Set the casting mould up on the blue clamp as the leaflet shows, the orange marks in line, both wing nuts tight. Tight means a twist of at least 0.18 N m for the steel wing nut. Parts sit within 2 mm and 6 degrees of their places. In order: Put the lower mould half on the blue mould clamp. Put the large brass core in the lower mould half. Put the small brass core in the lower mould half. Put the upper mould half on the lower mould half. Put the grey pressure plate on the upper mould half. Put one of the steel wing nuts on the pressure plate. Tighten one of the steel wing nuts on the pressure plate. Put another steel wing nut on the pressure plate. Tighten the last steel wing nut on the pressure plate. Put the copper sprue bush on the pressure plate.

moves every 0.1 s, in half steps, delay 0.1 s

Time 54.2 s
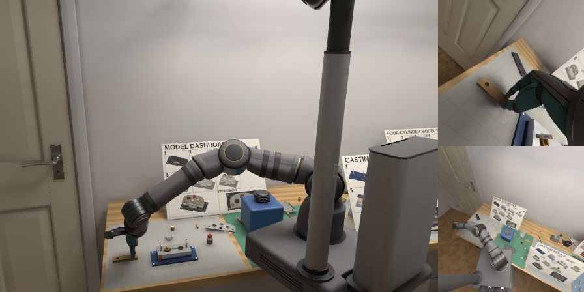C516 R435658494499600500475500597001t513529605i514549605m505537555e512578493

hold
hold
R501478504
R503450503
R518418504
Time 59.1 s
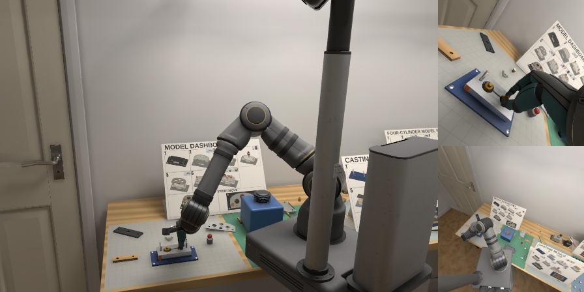C516 R472652498492599511476487596001t513530605i513550605m505536555e527551501

hold
R503496503500498500500
Rt501505499i500495499m500501500
Rt501504499i500496499m500501501
R501498502501500502500m500500502
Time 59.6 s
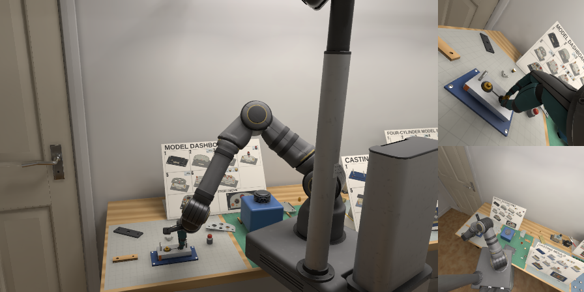C516 R473652498492599511475487596002t513530605i513550606m505537554e527550501

hold
hold
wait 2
R501500502
R501502502
R501504502
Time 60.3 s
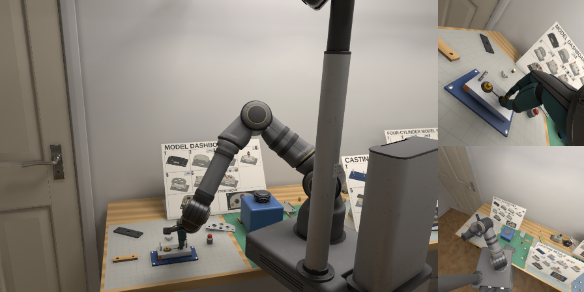C516 R472652498491599511475487596002t514529605i513550606m505537556e527550501

R503504501
R503504501
Rt500505499i501494498m500500501
R501504502
R501500502t499505498i501493497m500501500
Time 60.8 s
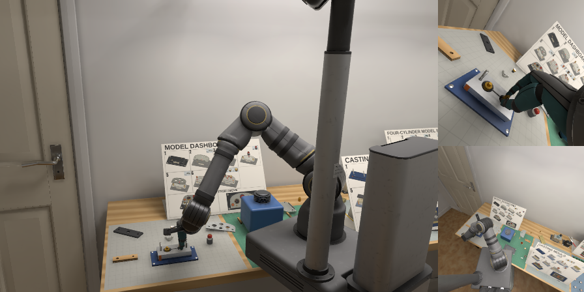C516 R473652498491599511475487596001t514530605i513550606m505537557e527551501

Rt499506498i501492497m500501499
Ri501492498m500501498
Ri501493498
hold
hold
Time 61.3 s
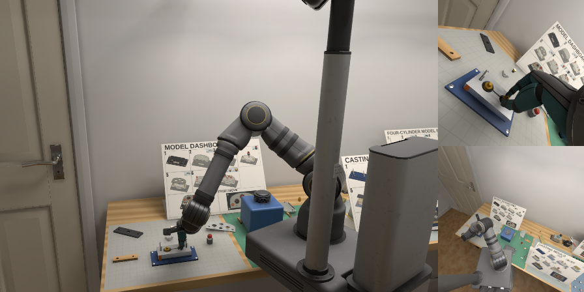C516 R472652498491599511475487596002t514530605i513550605m505538555e527551501

hold
R501496502
R501494502
hold
R501496504497500499500
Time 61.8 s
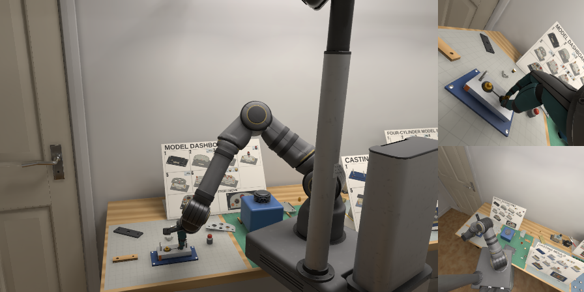C516 R472652498491599511475487596002t513530605i513550605m505538555e527551501

R501498504
Ri501494498m500500499
Rt500504499i500496499m500499500
Rm500499501
Ri501496499m500499502
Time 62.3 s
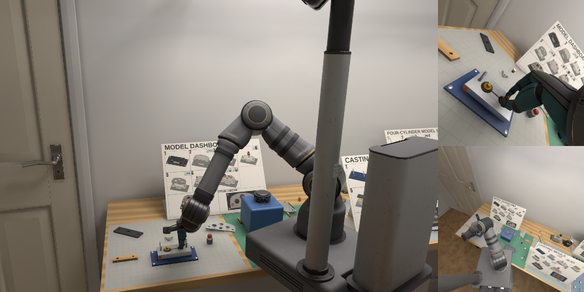C516 R472652499492599510475488596002t513529605i513550605m505537555e527550501

hold
R501500502
hold
R501502502
R501502502
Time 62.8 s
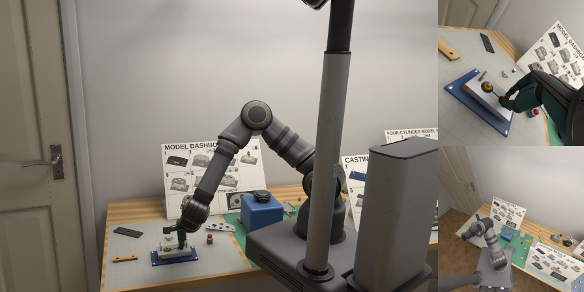C516 R472652499492599510475488596002t513529605i514550605m505537556e527550501

R501504502
R503504501
R503504501
hold
R501498502t501504499i500494498
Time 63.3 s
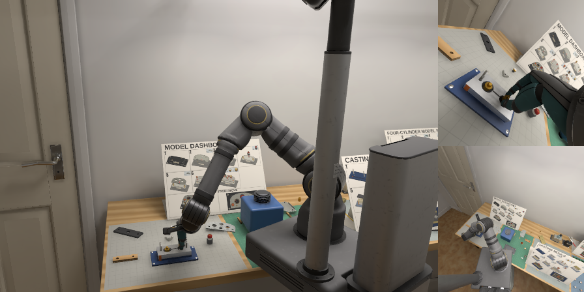C516 R472652498491599510475488596001t513530605i514550605m505537556e527551501

hold
hold
Rt501505499
hold
hold
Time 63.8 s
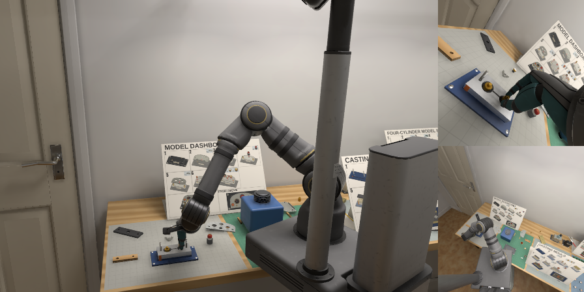C516 R472652498492599510475488596002t513529605i513550605m505537556e527551501

R501496502
R501494502
R501494502498500501500
R501498504496500501500i500496499
hold
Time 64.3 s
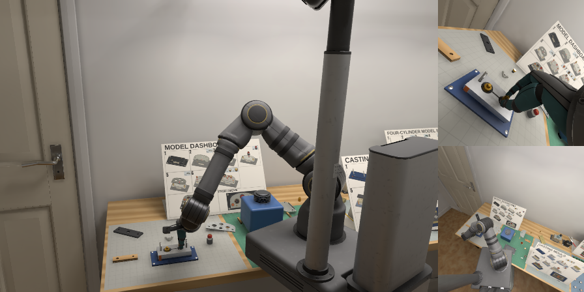C516 R472652499491599510475488596002t513529605i513550605m505537556e527550501

hold
Rt500504499i501495499
hold
hold
hold
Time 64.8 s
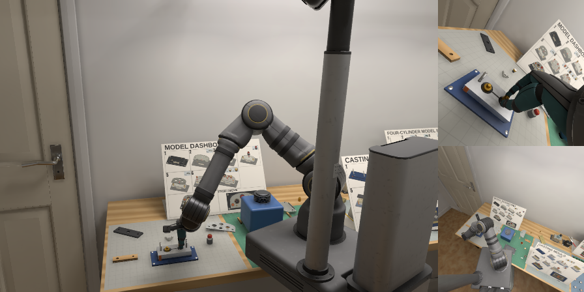C516 R472652499491599509475489596002t513529605i513550606m505537556e528550502

hold
R501502502
R501504502
R501504502
R503502501
R503504501
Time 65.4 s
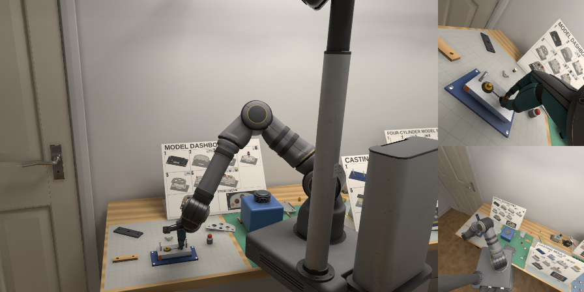C516 R472652499491599509475489596002t513529605i513550606m505537556e527550502

hold
R501498502t500505498i500494498
hold
Ri501494498
hold
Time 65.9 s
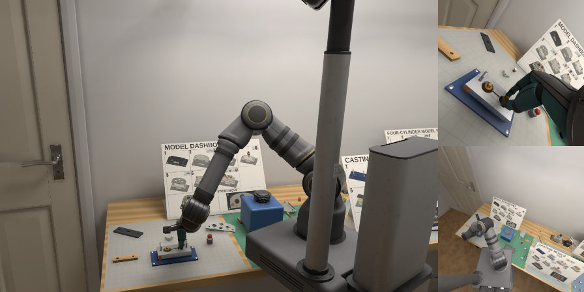C516 R472652499491599509475489596001t513529605i513550605m505537556e528550501

hold
hold
R501496502
R503494501
hold
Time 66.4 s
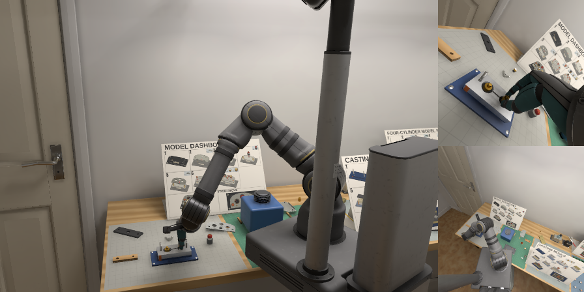C516 R472652499491599509475489596002t513529605i513549605m505537556e528550501

R503498501502500499500t501505499i501496499
hold
Ri500496499
hold
hold
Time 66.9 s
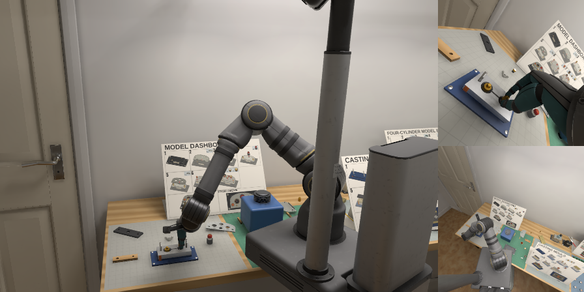C516 R472652499491599510475488596002t513529605i514550605m505537556e528550501

hold
R501500502
R501502502
hold
R501504502
hold
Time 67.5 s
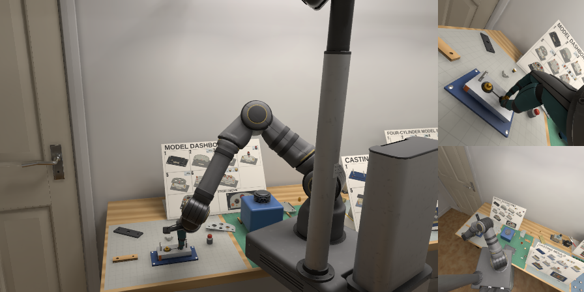C516 R472652499491599510475488596002t513529605i513550606m505537556e527550501

R501504502
R501498502
hold
hold
hold
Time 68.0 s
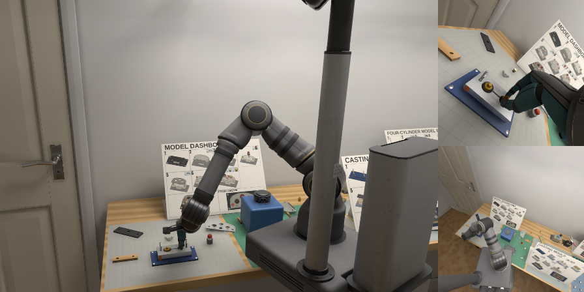C516 R472652499491599510475488596002t513529605i513550606m505537556e527550501

hold
hold
R503496501
R503494501
R503494501503500501500
R503498501504500501500
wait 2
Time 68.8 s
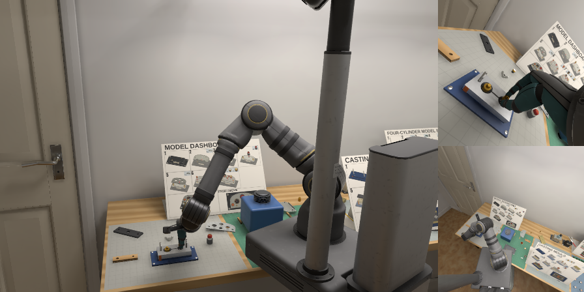C516 R472652499491599511475487596002t513529605i513550606m505537556e527550501

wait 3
R501500502
R501502502
R501504502
R503504501
hold
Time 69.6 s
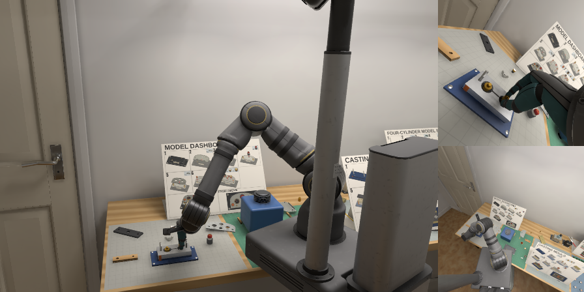C516 R472652499491599512475486596002t513529605i513550606m505537556e527551500

R501504502
R501504502t499504499i501494498
R501500502t499505499i501493498
hold
Rm500501499
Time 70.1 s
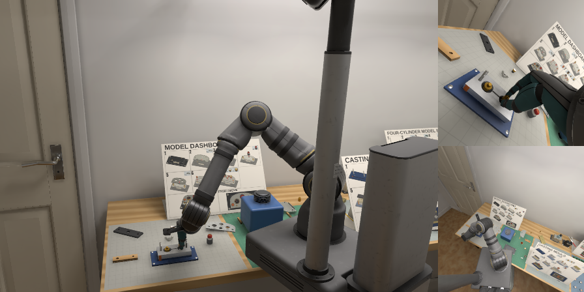C516 R472652499491599512475486596001t513529605i513550605m505537556e527551500

Rt499506498
hold
hold
R503496501t500506498
R503494501t500507498i501492497m500500499
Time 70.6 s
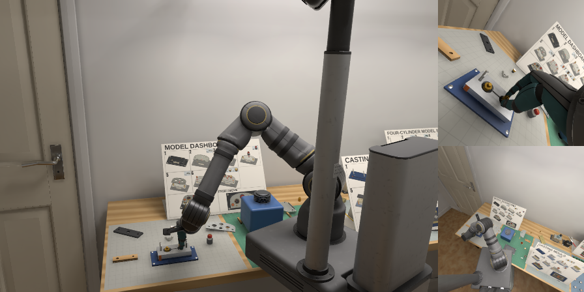C516 R472652499491599512475486596002t513530605i513550606m505538556e527551500

R501494502498500501500
R501496504496500501500
Rt500506498i501494498
Rt500504499i500496499m500500501
R501500502498500501500t501505499
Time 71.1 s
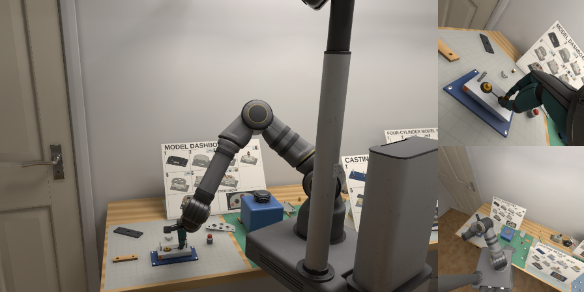C516 R472652499491599510475488596002t512529605i513549605m505538555e528550501

Rm500499502
Ri501496499
hold
R503500501
hold
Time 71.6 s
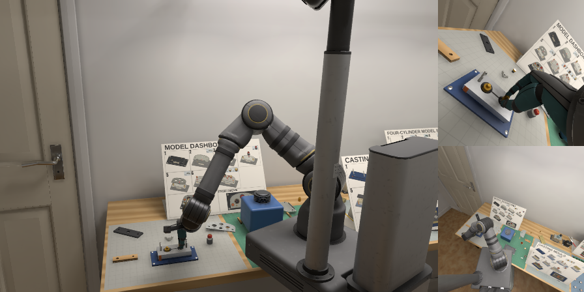C516 R472652499490599510475488596002t513529605i514550605m505537557e528550501

R503502501
R501504502
R501504502
R501504502
R501498502
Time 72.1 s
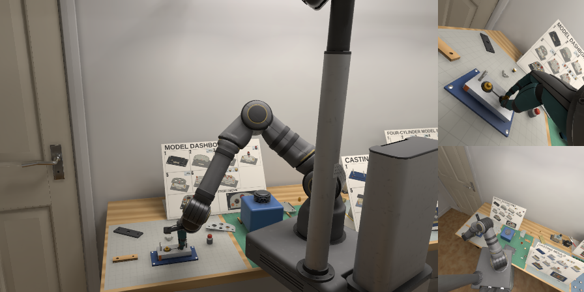C516 R472652499490599510475488596001t513529605i514550606m505537557e527550501

hold
hold
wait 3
Rt500503499i500497499
Rt500501500i500499500
Rt500499500i500501500
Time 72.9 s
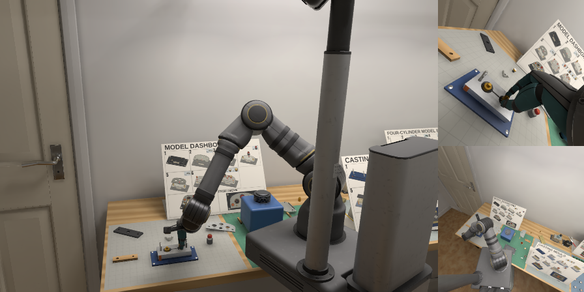C516 R472652499490599510475488596002t513529605i513550606m505537557e527550501

Rt500499500i500502500
Rt500498500i500502500
Rt500497500i500503500
Rt500497500
Rt500497500
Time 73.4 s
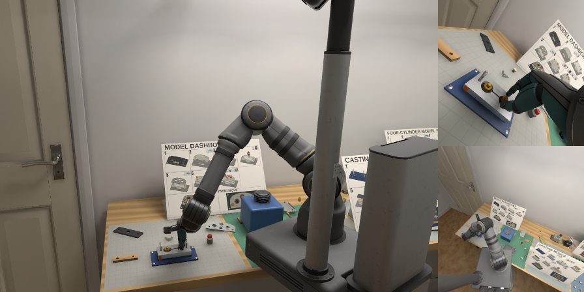C516 R472652499490599510475488596006t512527605i513553606m505537557e527550501

hold
Rt501498500
hold
R501498502
R501492502t500499500
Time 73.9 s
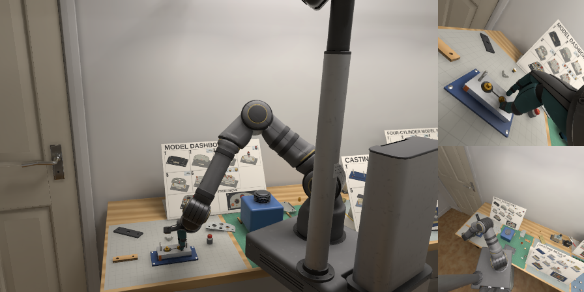C516 R472652499490599510475488596009t513524605i513554606m505537557e527550501

R503478501
R503462501m500500502
R503444501t500501500m500499503
R503434501m500499503
R503434501i499499500m500500503
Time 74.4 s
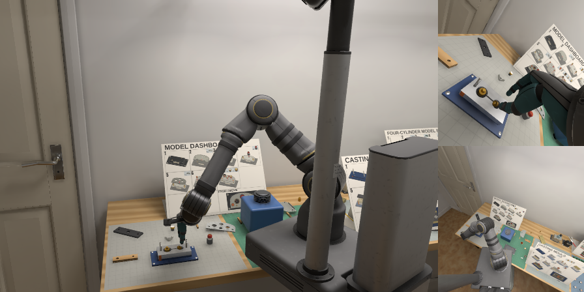C516 R472645499490599509475488596009t513524605i513554606m505536559e531546500

R503446501m500500502
R501468502
Rm500501501
Rm500501501
hold
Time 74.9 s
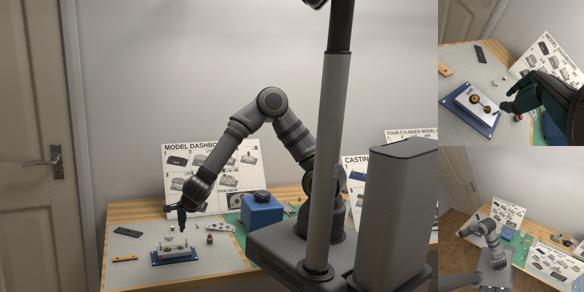C516 R473636499490599510475488596008t513524605i513554606m505536562e537540499

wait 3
R494506496502480489500i500501500
R485514488504458475500
R481520483506440464500
R482522485509432461500
R487526488514430461500e485518512
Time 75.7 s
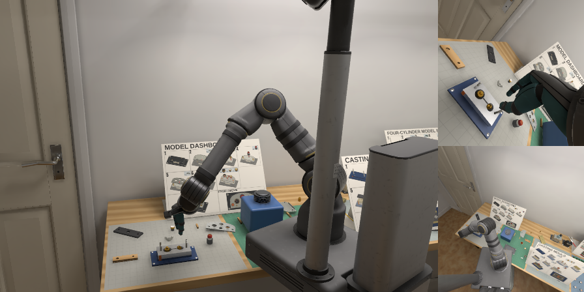C516 R471638497501599511454491588009t513524605i513554606m505537562e535542500

R490528491517432464500e482520510
R494532494516448473500
R497532497512466485500
R499522498506482494500
R500510500
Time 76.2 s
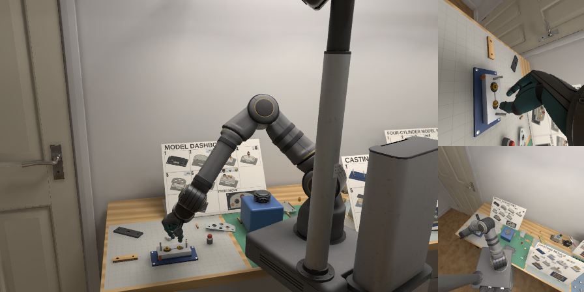C516 R469645495518595527418498558009t513524605i513554606m505537562e531546501

hold
hold
hold
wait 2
R504510505499502498500
R505524509
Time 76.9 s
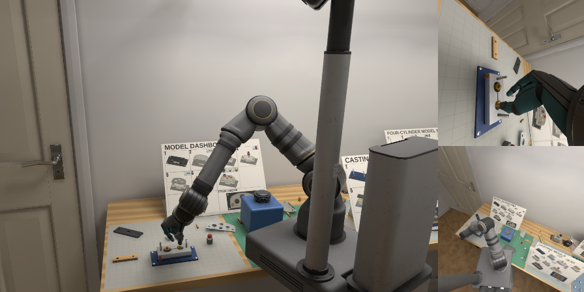C516 R469647495517594529416499555009t513524605i513554606m505537562e530547501

R506532511
R505530509
R505518507
hold
hold
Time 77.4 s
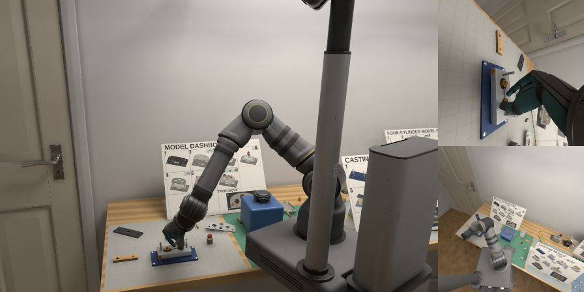C516 R470653496519594529417500556009t513524605i513554606m505537562e528550502

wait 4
Rt500507500i501493500
hold
Rt500507499i501493499
Rt500506499i501493499
Rt500504499i501495499
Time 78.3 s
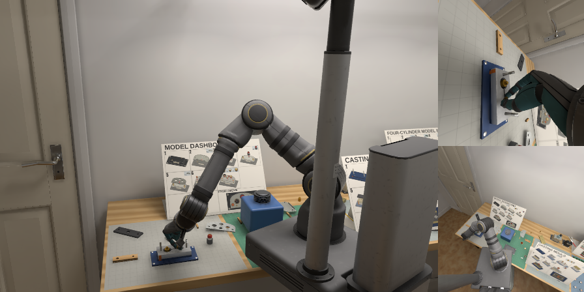C516 R470653496519594529417500556000t513530605i514548606m505537562e528550502

Rt500505498i501494498m500500498
Rt500505498m500500497
Rt500507498i501495498
Ri500495499m500500497
Rt500506499
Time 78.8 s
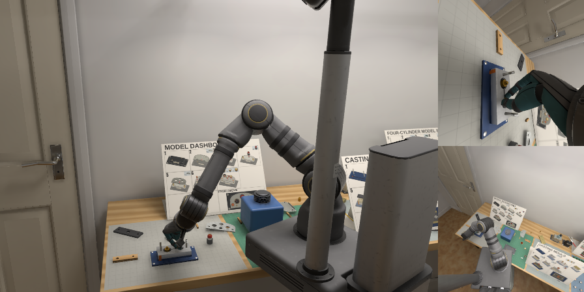C516 R470652496519594529417500556000t513531604i514546605m505537559e528550502

hold
hold
hold
R505494507491482505500
R507488513482460510500t500506498i501494498m500500499
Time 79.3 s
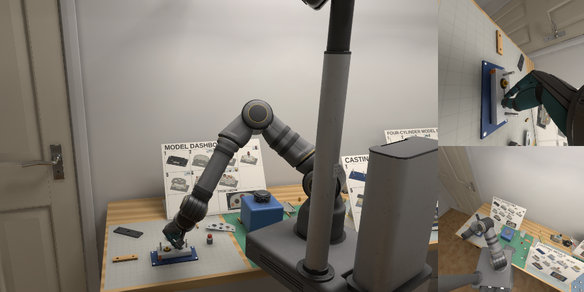C516 R470652496518594528417500555000t513532605i513546606m505537558e528550502

R507486514470434512500m500500498
R505492509462418511500
R506496506458408506500
R506498506454404501500
R505498509454402495500
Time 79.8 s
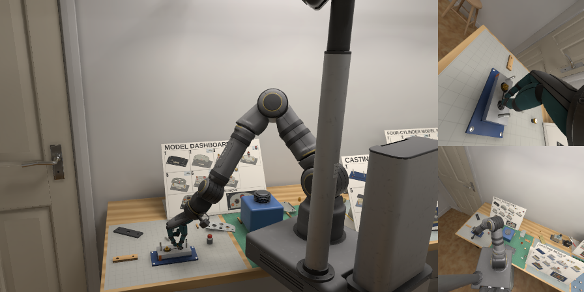C516 R470651497500600508400500502000t513532605i514546606m505537556e541543511

R501500510454402489500e485534529
R499500509457402481500e441542495
R494498506460404476500e410560474
R496498506466404470500e392586464
R495498504471406466500e388610452
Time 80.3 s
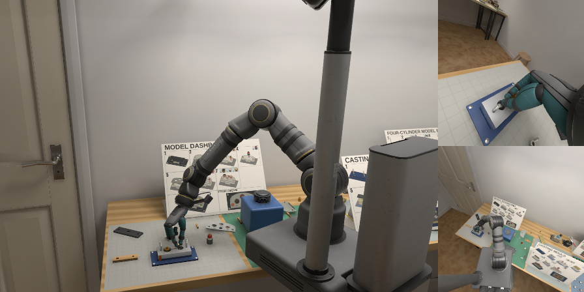C516 R470651498519596479427500432000t513532605i514546606m505537556e537551517

R499494504480418467500e406610450
R502490506486438473500e431596454
R506490504494464483500
hold
R502498499499494498500t501505498i501495498
